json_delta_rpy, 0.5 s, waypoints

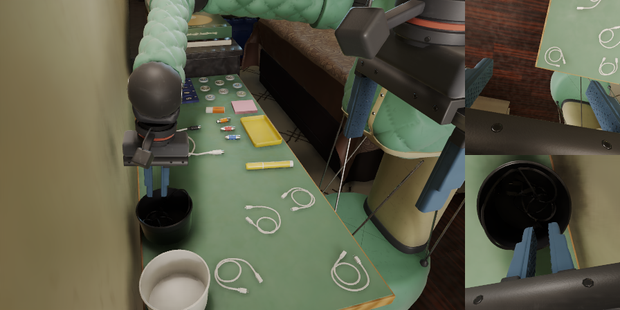R 768 202 87, 12 1 -99, 99 -8 12, 16. L 529 479 323, 0 0 -100, 0 -100 0, 110. Camera 750 686 514, -22 -78 -59, -97 26 1

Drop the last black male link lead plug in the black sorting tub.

{"right": {"position": {"x": -32.7, "y": -60.5, "z": 64.8}, "rotation": {"roll": -0.3, "pitch": 4.0, "yaw": -8.9}, "grip": 0.70}, "left": {"position": {"x": -0.2, "y": -0.2, "z": -0.2}, "rotation": {"roll": 0.1, "pitch": -0.1, "yaw": 0.0}}}
